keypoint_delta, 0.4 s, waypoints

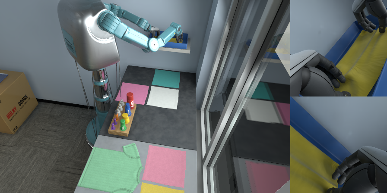R 301 806 1560, 19 97 13, 42 -20 88, 19, tips 15 30 125, 21 63 125, 4 64 126. L 113 807 1594, 21 97 8, -65 20 -73, 19, tips 15 -30 125, 21 -63 125, 4 -63 125. Base. Camera 1193, 1 68 73, 100 -2 0

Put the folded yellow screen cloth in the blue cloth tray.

R500503500498501496502499504t500499500i500501500m500500500 L500504500503500503497502496t500500500i500499500m500500500
